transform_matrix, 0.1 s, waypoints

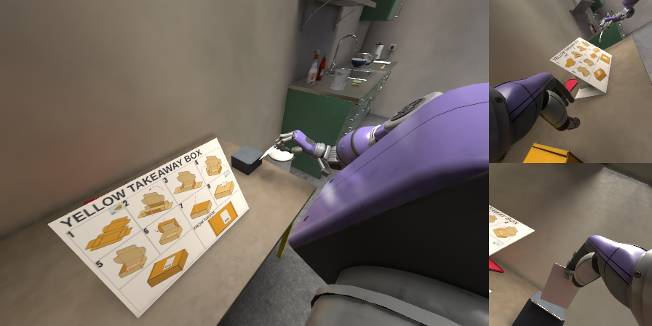R 407 -559 964, 84 27 -47, 45 14 88, 0, tips 16 43 122, 20 52 125, 8 52 125, -12 43 120. L 360 261 936, 22 -30 -93, -53 76 -37, 35, tips 15 -22 125, 21 -72 125, 4 -72 125, -12 -72 122. Base. Head -48 40. Camera 140 -63 1332, 51 -57 -64, -74 -67 0
right matrix: -0.300 0.450 0.841 0.407 0.954 0.139 0.266 -0.559 0.002 0.882 -0.471 0.964; gripper: 0.000; thumb: 0.016 0.043 0.122; index: 0.020 0.052 0.125; middle: 0.008 0.052 0.125; ring: -0.012 0.043 0.120
left matrix: -0.819 -0.531 0.216 0.360 -0.573 0.762 -0.302 0.261 -0.004 -0.371 -0.928 0.936; gripper: 0.035; thumb: 0.015 -0.022 0.125; index: 0.021 -0.072 0.125; middle: 0.004 -0.072 0.125; ring: -0.012 -0.072 0.122
base: 0.000 0.000 0.000
head: -0.837 0.695

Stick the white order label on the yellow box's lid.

right matrix: -0.302 0.460 0.835 0.385 0.953 0.144 0.265 -0.551 0.002 0.876 -0.482 0.970; thumb: 0.019 0.067 0.110; index: 0.019 0.030 0.114; middle: 0.005 0.040 0.117
left matrix: -0.822 -0.529 0.213 0.359 -0.570 0.765 -0.300 0.261 -0.004 -0.368 -0.930 0.936; gripper: 0.034; middle: 0.004 -0.071 0.126; ring: -0.012 -0.073 0.121
